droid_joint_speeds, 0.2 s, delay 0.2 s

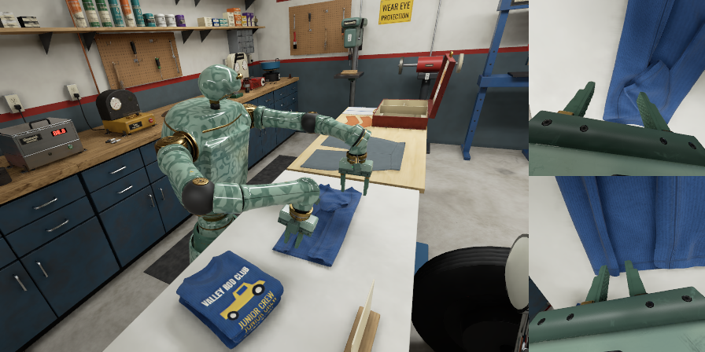R joints 100 37 -98 88 -116 107 -75, 530 -205 41, -24 0 -97, 97 1 -24, 27. L joints 99 10 -82 54 120 -113 -10, 657 92 99, 1 -1 -100, -100 -1 -1, 70. Torso joints 237. Base. Camera 822 -821 631, -46 76 -45, 87 48 -8

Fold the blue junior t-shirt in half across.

[-0.06, 0.06, 0.09, 0.39, -0.24, -0.25, 0.47, 0.51, 0.00, 0.00, 0.00, -0.01, 0.00, 0.00, 0.00, 0.36, 0.000, 0.000, 0.000, 0.00]
